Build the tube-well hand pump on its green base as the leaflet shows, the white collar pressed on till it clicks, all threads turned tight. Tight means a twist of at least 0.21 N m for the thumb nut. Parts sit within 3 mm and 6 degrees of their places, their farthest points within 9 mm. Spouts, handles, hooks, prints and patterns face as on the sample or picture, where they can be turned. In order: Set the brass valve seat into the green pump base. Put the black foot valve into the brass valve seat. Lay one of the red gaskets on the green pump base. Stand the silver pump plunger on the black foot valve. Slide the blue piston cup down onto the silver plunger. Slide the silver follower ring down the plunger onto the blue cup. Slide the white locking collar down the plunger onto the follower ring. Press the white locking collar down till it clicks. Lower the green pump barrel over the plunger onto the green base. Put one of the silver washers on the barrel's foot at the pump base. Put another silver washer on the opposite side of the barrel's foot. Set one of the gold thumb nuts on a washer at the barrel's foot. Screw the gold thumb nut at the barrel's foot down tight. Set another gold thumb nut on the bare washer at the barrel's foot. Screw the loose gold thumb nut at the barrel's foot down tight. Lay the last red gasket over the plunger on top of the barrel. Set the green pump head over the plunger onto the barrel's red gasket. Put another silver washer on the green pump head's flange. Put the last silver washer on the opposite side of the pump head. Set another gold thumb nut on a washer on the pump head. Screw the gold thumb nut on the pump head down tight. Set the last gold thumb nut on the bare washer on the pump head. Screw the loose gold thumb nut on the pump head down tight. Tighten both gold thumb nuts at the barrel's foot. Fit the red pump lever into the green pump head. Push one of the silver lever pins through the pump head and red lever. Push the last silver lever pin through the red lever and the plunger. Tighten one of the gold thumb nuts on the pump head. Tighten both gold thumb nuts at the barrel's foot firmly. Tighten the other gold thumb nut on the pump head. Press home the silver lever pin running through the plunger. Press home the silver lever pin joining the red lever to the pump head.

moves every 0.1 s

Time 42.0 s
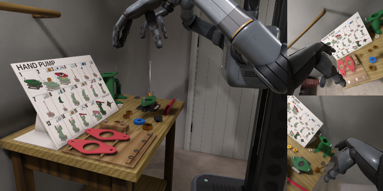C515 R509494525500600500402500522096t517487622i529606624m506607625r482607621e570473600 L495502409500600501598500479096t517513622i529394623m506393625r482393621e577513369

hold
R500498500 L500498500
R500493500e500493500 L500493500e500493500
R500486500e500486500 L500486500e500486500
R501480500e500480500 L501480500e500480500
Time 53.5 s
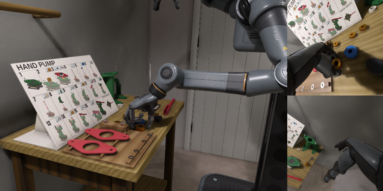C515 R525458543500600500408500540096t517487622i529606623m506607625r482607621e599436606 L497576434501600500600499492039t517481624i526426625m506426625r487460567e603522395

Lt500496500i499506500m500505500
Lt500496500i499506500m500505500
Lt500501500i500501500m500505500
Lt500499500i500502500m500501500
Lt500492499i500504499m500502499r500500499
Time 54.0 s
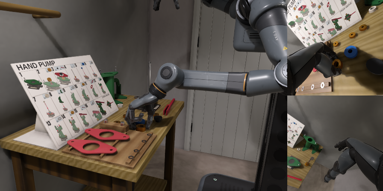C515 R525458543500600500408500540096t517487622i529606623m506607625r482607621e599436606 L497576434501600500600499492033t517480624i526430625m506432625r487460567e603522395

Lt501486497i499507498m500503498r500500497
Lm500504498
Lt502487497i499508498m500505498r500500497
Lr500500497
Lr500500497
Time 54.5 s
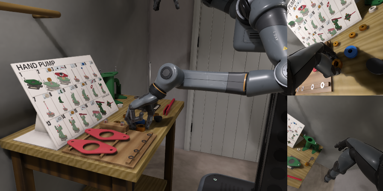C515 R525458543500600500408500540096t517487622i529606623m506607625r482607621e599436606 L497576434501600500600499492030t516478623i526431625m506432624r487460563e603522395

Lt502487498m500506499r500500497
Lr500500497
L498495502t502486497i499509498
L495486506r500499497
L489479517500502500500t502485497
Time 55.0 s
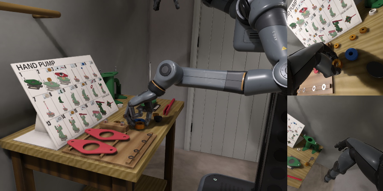C515 R525458543500600500408500540096t517487622i529606623m506607625r482607621e599436606 L495573435501600500600499492030t517478624i526431625m506432625r487459558e602522395

L483475532500503500500m500506498
L481476544500503500500t502484497i499510498r500499499
L485478550500502500500t502483496m500507498
L490480552r500499499
L495481553500501500500r500499499
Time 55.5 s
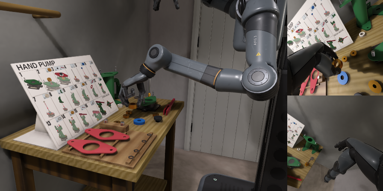C515 R525458543500600500408500540096t517487622i529606623m506607625r482607621e599436606 L488561460501600500599499488030t517477624i526431625m506432625r486458557e585528403

L499484554
L502487555
L507490555e478508529
L513493554e483507529
L521499550501499500500e493508528
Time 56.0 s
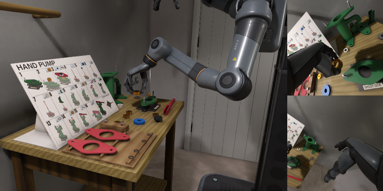C515 R525458543500600500408500540096t517487622i529606623m506607625r482607621e599436606 L492556489501600500599499487029t517477624i526431625m506432625r486457556e572533419

L530507543501497500500e504509524
L533513532500497500500
L529517517500498500500
L520516506
L509512501501499499500
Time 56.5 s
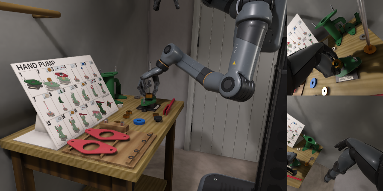C515 R525458543500600500408500540096t517487622i529606623m506607625r482607621e599436606 L506563501501600500600499491029t517477624i526431625m506432625r486457556e578537425

L502507500
L500502500500500500500
hold
hold
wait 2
L500500500
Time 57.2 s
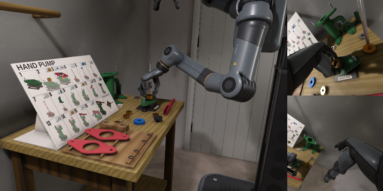C515 R525458543500600500408500540096t517487622i529606623m506607625r482607621e599436606 L506564501501600501600499492029t517477624i526431625m506432625r486457556e579537425

L500501500500500501500
L500502500501500502500
L500503499502500502500
L500503499
L500504499501500501500
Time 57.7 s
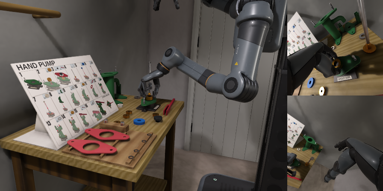C515 R525458543500600500408500540096t517487622i529606623m506607625r482607621e599436606 L506565501499600502600501492029t517477624i526431625m506432625r486457556e580537424

L500505500
hold
L500499500
hold
L500500500
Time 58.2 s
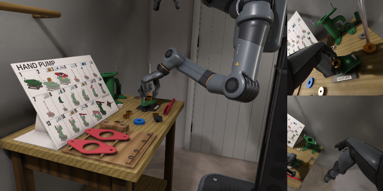C515 R525458543500600500408500540096t517487622i529606623m506607625r482607621e599436606 L506566501498600503600502492029t516477624i526431625m506432625r486457556e580537424

hold
hold
hold
L501500501
L501501502500499500500
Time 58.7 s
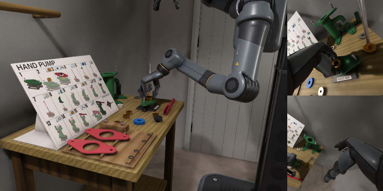C515 R525458543500600500408500540096t517487622i529606623m506607625r482607621e599436606 L505566501498600503600502492029t516477624i526431625m506432625r486457556e580537424

hold
hold
L500501500
hold
hold
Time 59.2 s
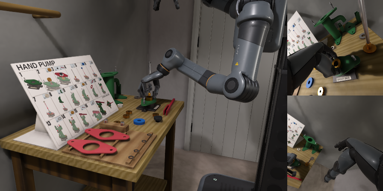C515 R525458543500600500408500540096t517487622i529606623m506607625r482607621e599436606 L505566501498600503600502493029t516477623i526431625m506432625r486457556e580537424

L501501499
hold
Lt504484497m500508497
L502500499
L502500500
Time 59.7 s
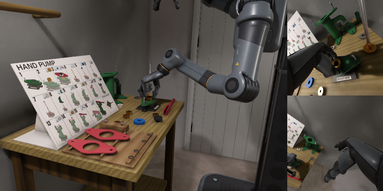C515 R525458543500600500408500540096t517487622i529606623m506607625r482607621e599436606 L506566501498600503600502493029t517477624i526430625m506432625r486457556e581537424

hold
L502501502
L501501502
hold
hold
L500501502
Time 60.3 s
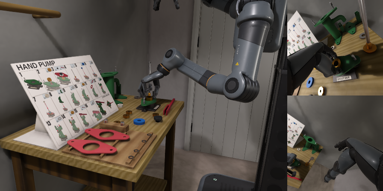C515 R525458543500600500408500540096t517487622i529606623m506607625r482607621e599436606 L506566501498600503600502493029t517477624i526430625m506432625r486457556e581537424

L500500501
L501501500t502485496i499511497
L501501500
hold
hold
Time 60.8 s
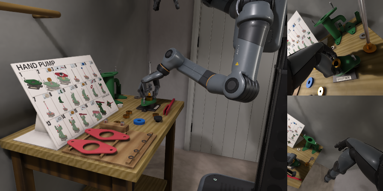C515 R525458543500600500408500540096t517487622i529606623m506607625r482607621e599436606 L505566501498600503600502493029t517477623i526430625m506432625r486457556e581537424

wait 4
L500499500
hold
hold
hold
L501500500t501490498i499507498m500504498
Lt500498500i500501500m500501500
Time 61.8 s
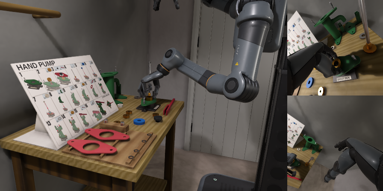C515 R525458543500600500408500540096t517487622i529606623m506607625r482607621e599436606 L505566501498600503600502493030t517477623i526431625m506432624r486457556e580537424

Lt500501500i500499500m500499500
Lt500502500i500499500m500499500
Lt500502500i500498500m500498500
L500500500t500503500i500498500m500498500
Lt500507500i501493500m500491500r500501503
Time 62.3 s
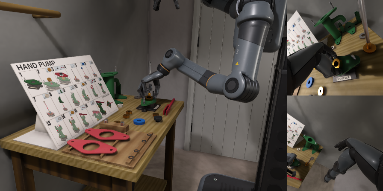C515 R525458543500600500408500540096t517487622i529606623m506607625r482607621e599436606 L506567501498600503600502493035t517480624i526428625m506429625r486457556e581537424

Lt500507500i501492500m500488499r500502506
Lm500492500r500502507
Lm500497500r500502506
Lr500501505
hold
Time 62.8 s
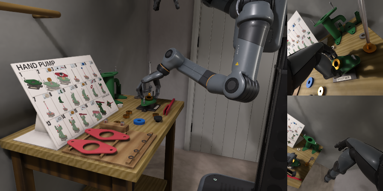C515 R525458543500600500408500540096t517487622i529606623m506607625r482607621e599436606 L506566501498600503600502493051t517487624i527420625m506419625r487460565e581537424

hold
hold
L500498500
L501492500
L501484500
L501477500
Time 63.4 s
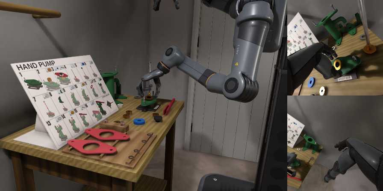C515 R525458543500600500408500540096t517487622i529606623m506607625r482607621e599436606 L506563501498600503600502493051t517487624i527420625m506419625r487460566e580537425

L500477500
L500486500
hold
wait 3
Li500499500m500501500
Lt500505501i501494501m500509496
